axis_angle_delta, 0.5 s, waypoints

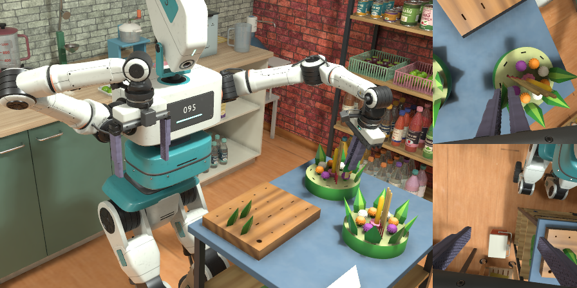R 303 -277 1107, 0 0 -100, 0 100 0, 128. L 515 356 975, -24 8 -97, -91 33 25, 12. Base. Camera 1262 -897 1752, -66 60 -46, 66 75 3

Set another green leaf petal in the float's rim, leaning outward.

right position: 0.0 0.0 0.0
left position: 0.1 0.6 -1.3; rotation: 0.92 -0.38 -0.09 0.4; gripper: 0.0
base: 0.0 0.0 0.0
